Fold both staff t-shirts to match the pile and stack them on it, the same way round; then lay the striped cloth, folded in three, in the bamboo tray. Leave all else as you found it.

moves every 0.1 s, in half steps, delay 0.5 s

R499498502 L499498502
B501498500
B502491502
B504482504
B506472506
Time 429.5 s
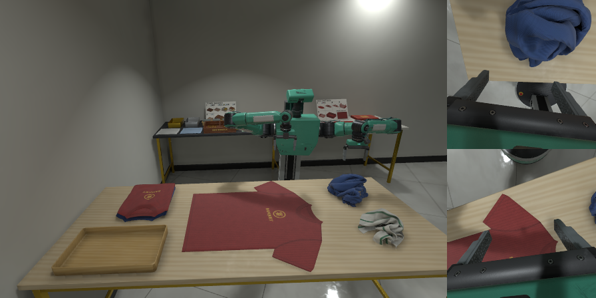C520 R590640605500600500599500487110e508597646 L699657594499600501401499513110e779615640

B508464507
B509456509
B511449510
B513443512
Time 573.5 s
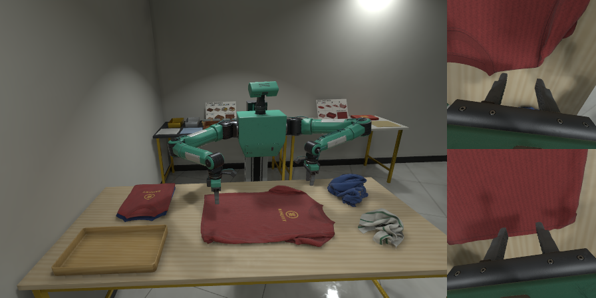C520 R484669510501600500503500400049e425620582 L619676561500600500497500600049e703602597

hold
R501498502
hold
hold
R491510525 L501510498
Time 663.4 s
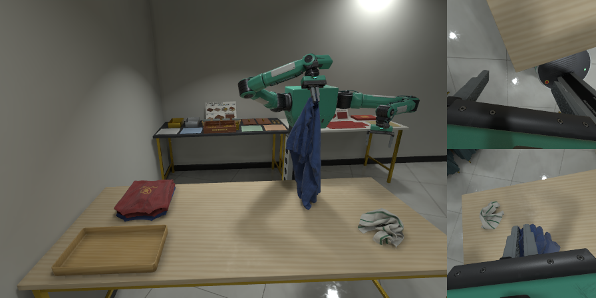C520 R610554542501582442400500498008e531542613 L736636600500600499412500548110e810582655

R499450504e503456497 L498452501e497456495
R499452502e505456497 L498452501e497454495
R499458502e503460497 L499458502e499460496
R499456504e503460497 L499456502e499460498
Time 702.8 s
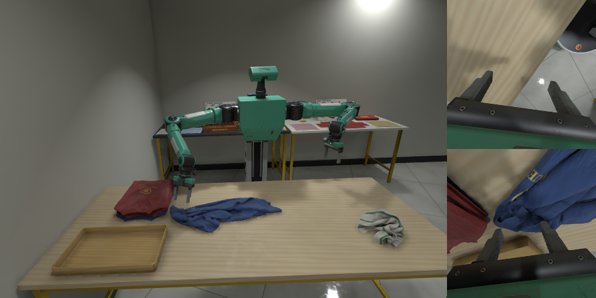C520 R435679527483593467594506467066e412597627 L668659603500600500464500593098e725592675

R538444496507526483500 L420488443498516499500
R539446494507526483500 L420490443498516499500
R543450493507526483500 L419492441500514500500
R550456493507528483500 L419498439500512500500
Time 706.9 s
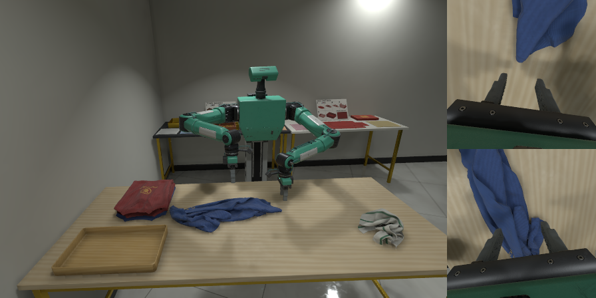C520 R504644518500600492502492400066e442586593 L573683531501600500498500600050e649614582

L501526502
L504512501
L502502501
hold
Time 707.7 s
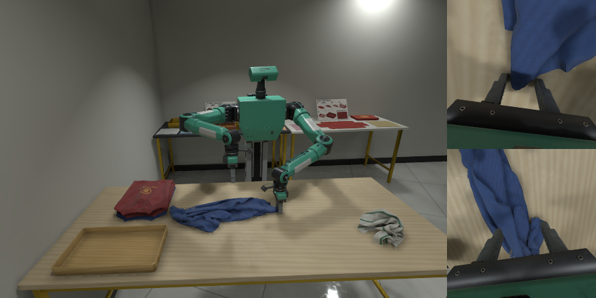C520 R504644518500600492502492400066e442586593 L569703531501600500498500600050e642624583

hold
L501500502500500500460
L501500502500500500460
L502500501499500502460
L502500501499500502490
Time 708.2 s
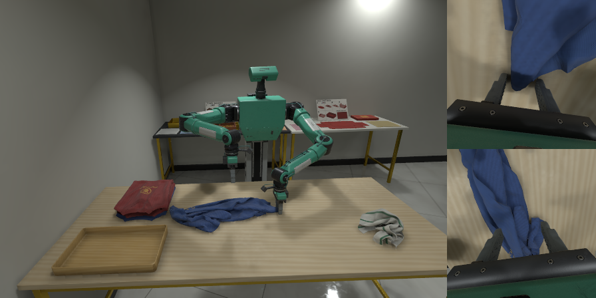C520 R504644518500600492502492400066e442586593 L569703531501600500498500600050e642624583

L502500501498500499495
L501500502498500499495
L501500502
L501500502500500500500
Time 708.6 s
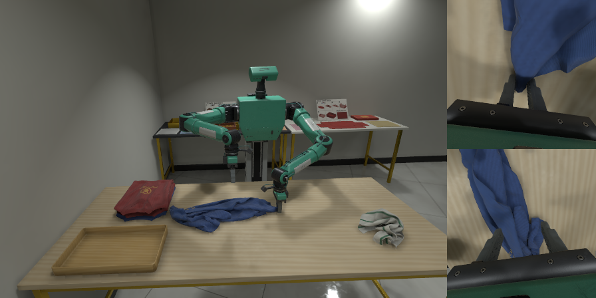C520 R504644518500600492502492400066e442586593 L569703531501600500498500600011e641624583

hold
hold
hold
hold
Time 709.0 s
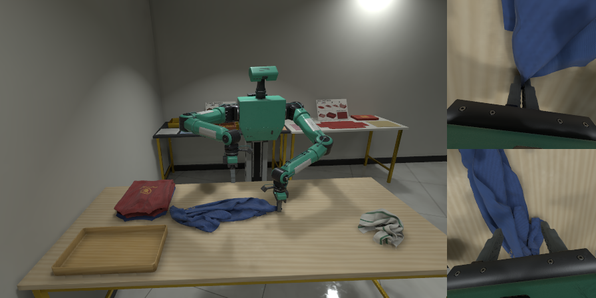C520 R504644518500600492502492400066e442586593 L569703531500600500498500600004e642624583

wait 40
R495492495 L501464504e502478492
R489488489498500501500 L503430505
R485484488496500501500 L503408505
R485484488494500500500 L504408507
R485484488 L504408507
R485486486496500499500 L507410506498500499500
R487486486496500499500e502492499 L511412507e514454493
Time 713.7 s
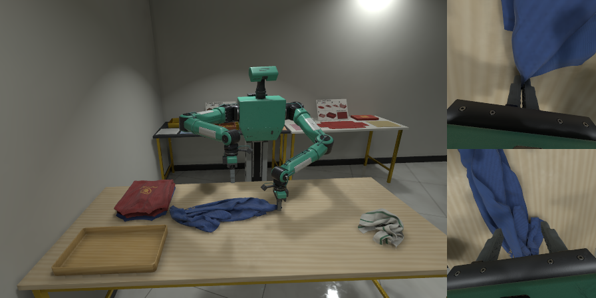C520 R504644517500600492502492400066e442585593 L569699531501600500498500600004e642623583

R487486486496500501500 L512410507498500499500e518452496
R487484488496500501500 L515410506496500501500e516454496
R485484488496500501500 L512412507496500501500
R485486488494500500500 L512412507496500499500
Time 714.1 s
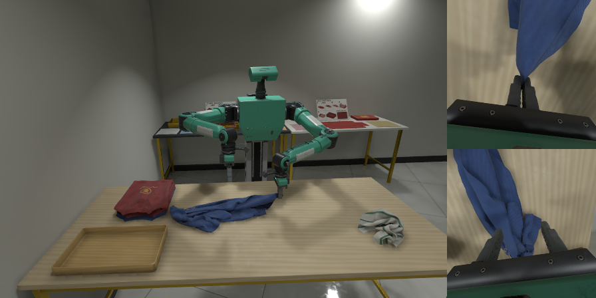C520 R500641514500599488502488401066e441585593 L569680532500600499498501600004e647614581

R485486486 L512412507496500499500
R485486486496500499500 L512410507
R485484486496500499500 L514410508496500501500
R487484488496500501500e505502495 L514412508e510452503
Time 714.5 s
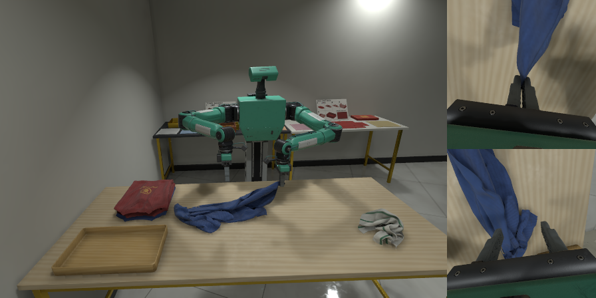C520 R497639511500599486503486401066e441583594 L571662533500600497498503600004e651604581

R485484488496500501500e505494497 L515412506496500499500
R485486488496500501500e505494497 L512410507496500499500
R485486488494500500500 L512410507496500501500
R485486488 L512410507496500501500
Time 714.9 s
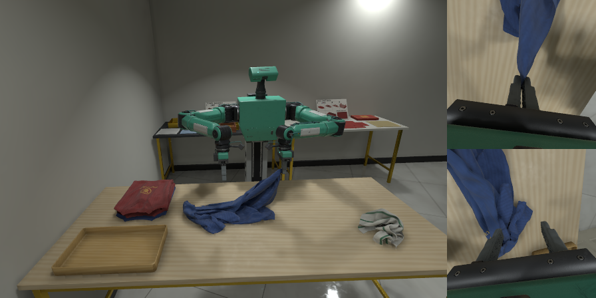C520 R493636507501598483502483402066e441582594 L574644533501600494498506600004e654596581

R485484486496500501500 L514412508496500499500
R485484486496500501500 L512410507496500499500
R487484486496500499500 L513410506496500501500e499440510
R485484488496500499500 L512410507496500501500e504424518
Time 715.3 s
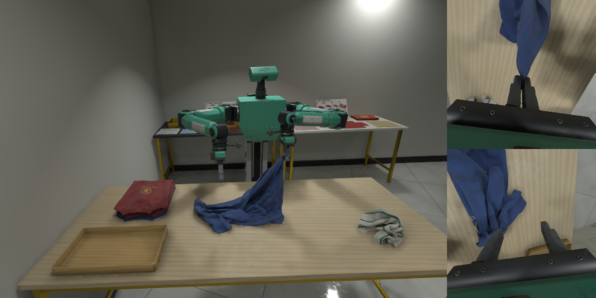C520 R490633504500598480503480402066e440581595 L576626534501600491498509600004e657585582

R486486490496500501500 L514416508e501426519
R491490495 L509446506498500499500e497456512
L505480503
L502498501
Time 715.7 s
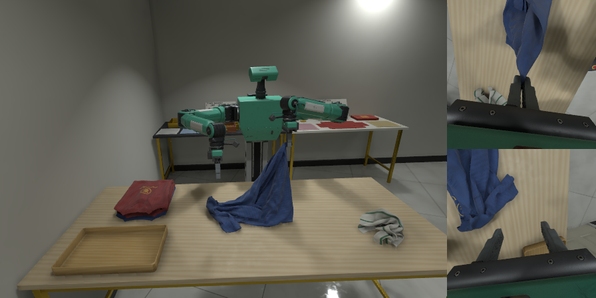C520 R487631500500597477503477403066e440581595 L578607535501599488498512599004e657577583

hold
hold
hold
L500498506
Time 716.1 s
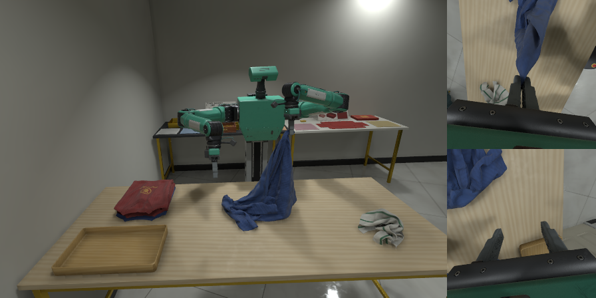C520 R484629498500597475503475403066e440580595 L580594536501599486498514599004e658563587

R501496504
hold
hold
hold
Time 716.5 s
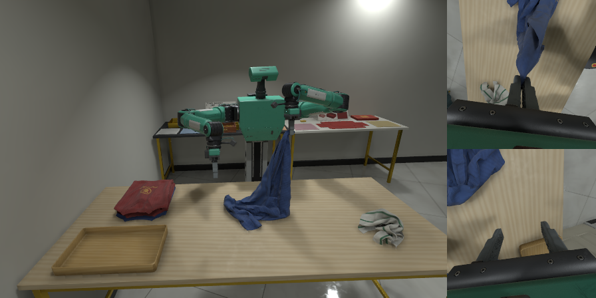C520 R484629498500597475503475403066e440580595 L580594535501599486498514599004e658563587

hold
hold
hold
hold
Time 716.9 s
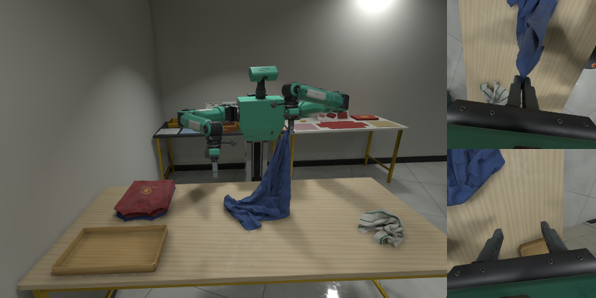C520 R484629498500597475503475403066e440580595 L580594536501599486498514599004e658563587

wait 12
R508502541497512495522
R512508578496524493500
R513510597496530491500
R515508597496530491500 L500494506
R518510596497530489500
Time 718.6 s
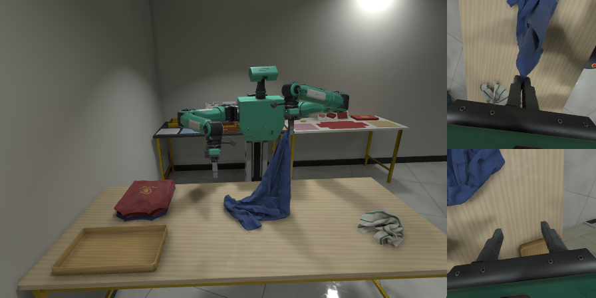C520 R484629498500597475503475403066e440580595 L580594536501599486498514599004e658563587

R518510596499530489500
R518512596498530491500
R515510597498530491500
R515510597498530491500e468506541 L503498503
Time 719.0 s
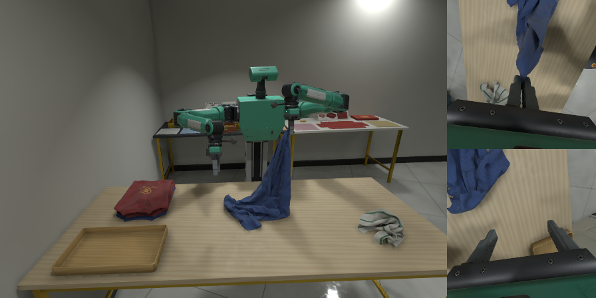C520 R486630511501596472489473404088e431581602 L580594536501599486498514599004e658563587

R516510595496530491500e476502537
R523512593496530491500e479506532
R528514588497530489500e483506526
R541520577495532486500e496508507
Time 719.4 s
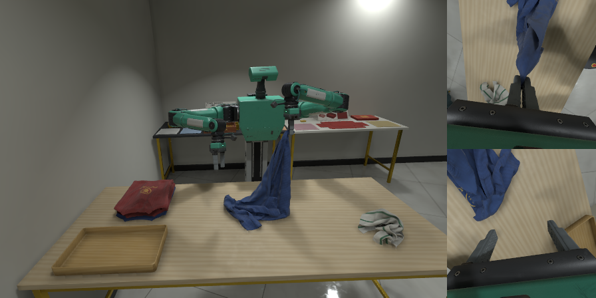C520 R489633530501595470467472410088e422583612 L580594536501599486498514599004e658563587

R553524564492532485500
R568530549490530485500
R576532541490530485500
R579532538490530485500
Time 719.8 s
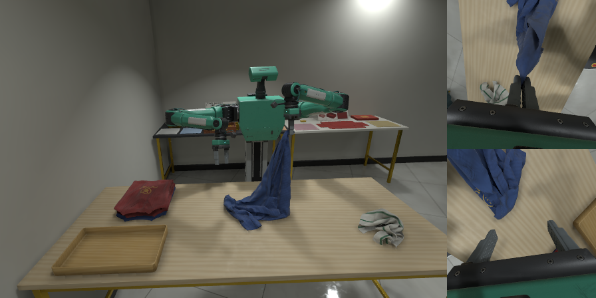C520 R491635547501594467449472419088e415584621 L580594536501599486498514599004e658563587

R579532538488530484500
R579534538488532484500e552526431
R579534538488532482500
R577532537488530484500
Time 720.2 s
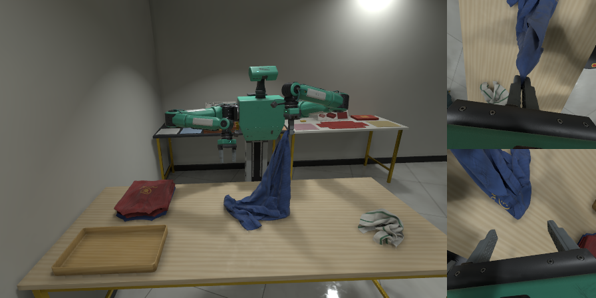C520 R502640563502592461427475436088e415586621 L580594536501599486498514599004e658562587

R577532537488530484500
R579532531490530485500
R581534522489530487500e605556433
R585532508486526492500e619550437
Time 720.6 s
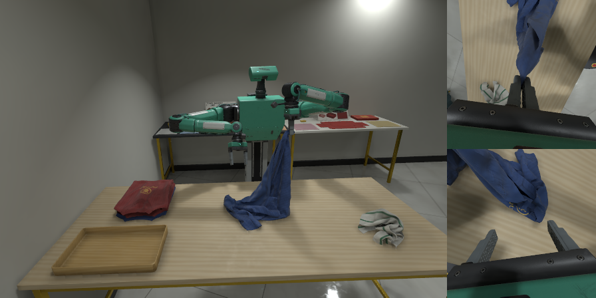C520 R518648570503588453413479456088e424591608 L580594536501599486498514599004e658563587

R587532499485522496500e624528440
R587530490485520496500e629488444
R585528485486520496500e633462451
R585528485486522496500e638448458
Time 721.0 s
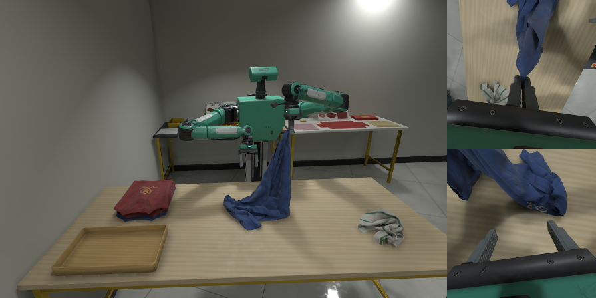C520 R533655577502583445403487478088e442601593 L580594536501599486498514599004e658563587

R585530485486522496500e645448471
R585528485486520496500e645452485
R584528487486520496500e637470498
R584528487486520496500e631476506
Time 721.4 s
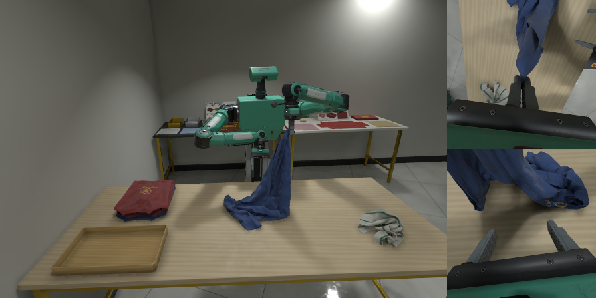C520 R549661578497578438401491494088e468607581 L580594536501599486498514599004e658563587

R584532487486520496500e622508516
R585528485486520496500e604532520
R576524487486520496500e587540523
R547518496
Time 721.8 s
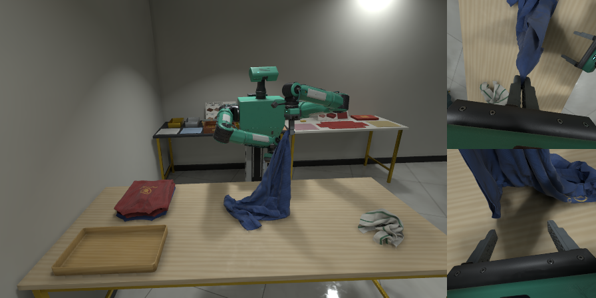C520 R569668574487571431401493512088e498597574 L581594536501599486498514599004e658563587

R517502498496504499500
hold
hold
hold
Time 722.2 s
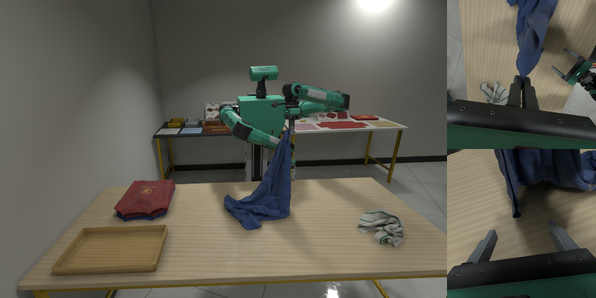C520 R587674570478564427404497527088e523597577 L581593536501599486498514599004e658562587

hold
R498498501
R494498500
hold
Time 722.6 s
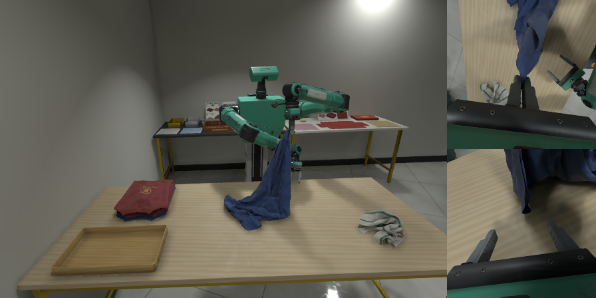C520 R593677569474562426405499532088e531601580 L581594536501599486498514599004e658563587

hold
hold
R499500502
hold
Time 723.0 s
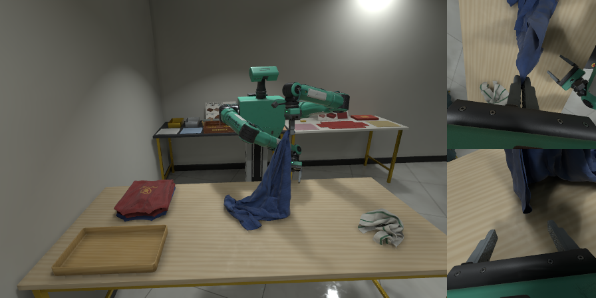C520 R593677569474562426405499532088e531601580 L581594536501599486498514599004e658563587

hold
hold
hold
R491506487496500499500
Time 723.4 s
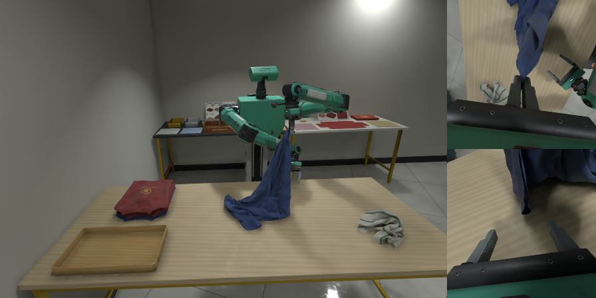C520 R593677569474562426405499532088e530601579 L581594536501599486498514599004e658563587

R484516473494500500500
R479520463491500502500
R479520463491500504500
R480520466491500504500
R482520466491500502500
R481520464493500502500
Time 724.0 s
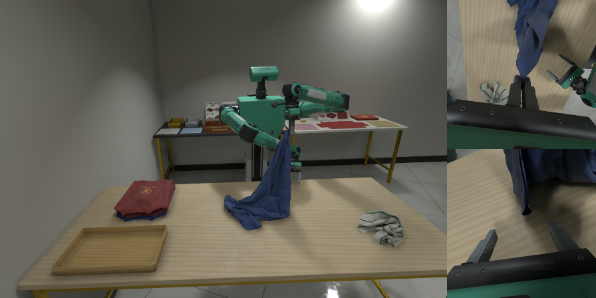C520 R592678567474561425405500532088e530601579 L581594536501599486498514599004e658563587

R481520464
R483518464
R485516463
R485516463
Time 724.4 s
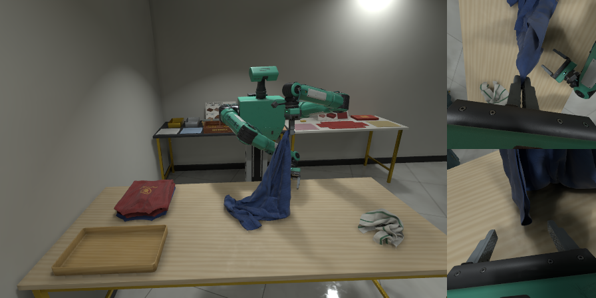C520 R588683559473555421405500532088e528603579 L581594536501599486498514599004e658563587

R485516465
R489510478
hold
hold
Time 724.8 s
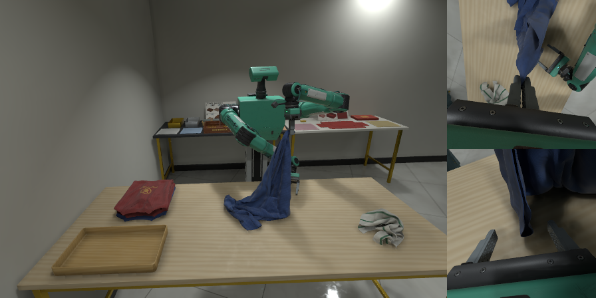C520 R585687553472553420405499532088e526605579 L581594536501599486498514599004e658563587

hold
hold
R498498501498500499460
R498498501498500499460
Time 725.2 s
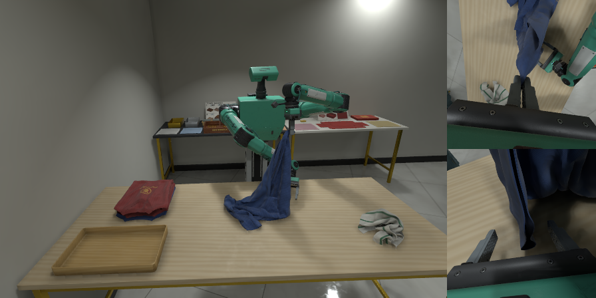C520 R583691545472553420405499532088e524606578 L581594536501599486498514599004e658563587

R499498502500500500460
R499496502500500500460
R499496502500500500460
R498498501500500500460
R498498501500500500460
